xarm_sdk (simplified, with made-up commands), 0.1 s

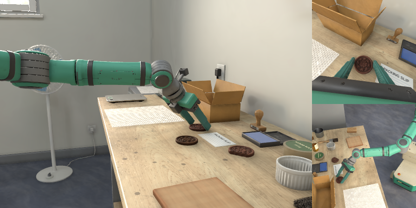R 924 -334 20, 64 -24 -73, -36 -93 -1, 72. Camera -22 -709 323, 84 50 -22, 51 -86 -1
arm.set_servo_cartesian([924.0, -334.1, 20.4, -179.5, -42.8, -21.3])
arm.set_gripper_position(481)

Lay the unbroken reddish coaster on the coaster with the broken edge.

arm.set_servo_cartesian([923.9, -335.1, 29.2, -179.6, -42.9, -21.4])
arm.set_gripper_position(415)
